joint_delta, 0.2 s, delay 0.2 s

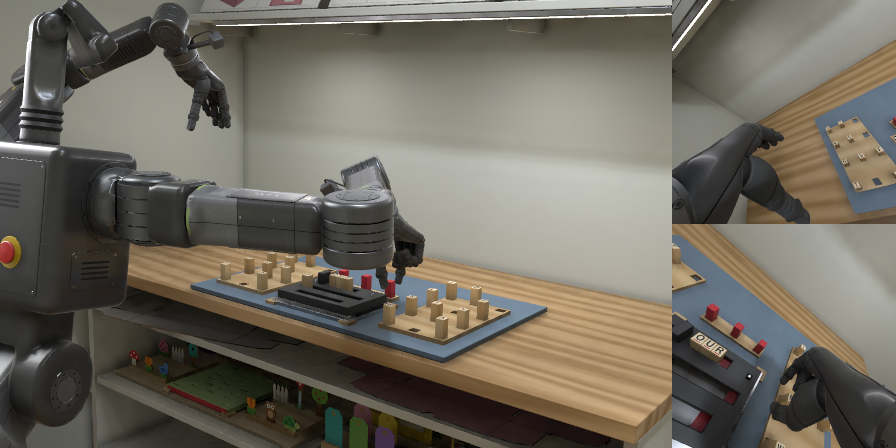R joints 98 87 -84 115 67 -67 45, 470 -436 83, -1 0 -100, 98 -22 -1, 16, tips 15 25 124, 15 68 126, 6 44 74, -10 41 66, -22 39 60. L joints 129 17 -78 85 83 -100 67, 514 17 345, 0 0 -100, -100 0 0, 96, tips 15 12 123, 21 -106 124, 4 -106 125, -13 -107 122, -28 -104 102. Torso joints 185. Base. Camera -835 -1013 466, 87 46 -19, 47 -88 2

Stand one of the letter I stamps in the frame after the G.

R473554509387582579324501t500500500i500500500m500500500l500500500 L500500500500500500499500 B500500500
